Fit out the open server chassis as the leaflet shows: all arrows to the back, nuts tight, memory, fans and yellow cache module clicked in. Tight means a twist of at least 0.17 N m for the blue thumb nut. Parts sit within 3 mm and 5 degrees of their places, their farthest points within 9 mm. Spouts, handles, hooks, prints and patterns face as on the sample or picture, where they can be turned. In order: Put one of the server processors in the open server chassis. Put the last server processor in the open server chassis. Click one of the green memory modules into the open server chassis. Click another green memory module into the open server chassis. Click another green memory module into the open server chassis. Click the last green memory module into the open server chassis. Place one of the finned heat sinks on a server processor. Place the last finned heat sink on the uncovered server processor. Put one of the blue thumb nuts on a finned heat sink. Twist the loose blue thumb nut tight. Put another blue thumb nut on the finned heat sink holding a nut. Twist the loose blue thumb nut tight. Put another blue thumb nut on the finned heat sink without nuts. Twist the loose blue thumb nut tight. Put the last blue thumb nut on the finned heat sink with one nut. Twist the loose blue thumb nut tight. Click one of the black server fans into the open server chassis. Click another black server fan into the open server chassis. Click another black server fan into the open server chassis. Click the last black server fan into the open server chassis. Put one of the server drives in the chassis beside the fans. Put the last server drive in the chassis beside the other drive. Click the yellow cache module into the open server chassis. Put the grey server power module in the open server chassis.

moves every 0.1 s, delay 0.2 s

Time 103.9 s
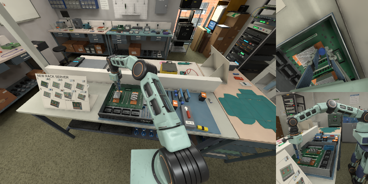C547 R457650406500600500544500590023e509559339 E499547

R500501500500554500500
R500501500500553500500
R500501500500553500500
R500501500500553500500
R500501500501553500500e496497497
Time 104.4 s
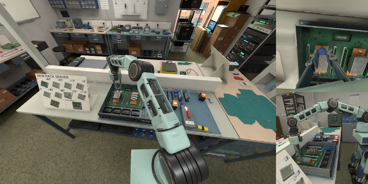C547 R456650406500600499599500511023e505557337 E499547

R500501500501553500500
R500501500501553500500
R500501500501552500500
R500501500501553500500
R500501500501553500500
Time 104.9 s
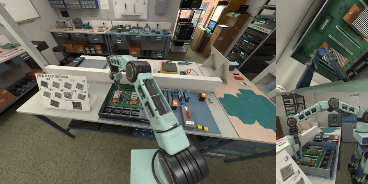C547 R456650405500600499563499423023e502556335 E499547

R500501500501553500500
R500501500501551500500
R500501500501544500500
R500501500501534499500
R500501500501519499500
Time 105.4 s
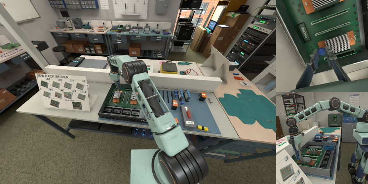C547 R457650406499600499472499404023e498555333 E499547

hold
hold
hold
R500501500501484499510
R500501500501468499508e506499503
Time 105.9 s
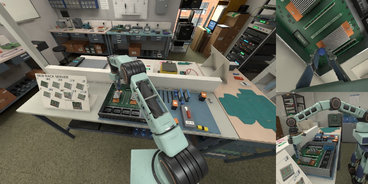C547 R457650406499600499450498413023e496555332 E499547

R500500500501457500500
R500499500500451500500
R500499500500449500500
R499500500500448500500
R500500500500447500500
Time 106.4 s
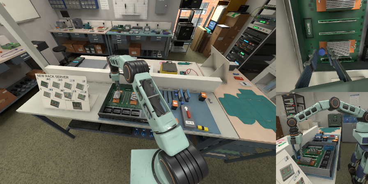C547 R456650406500600500517500401031e499555333 E499547

R501500500499448500500
R501500500499448500500
R500501501500448500500
R499500500500448500500
R500500500500447500500e509504505
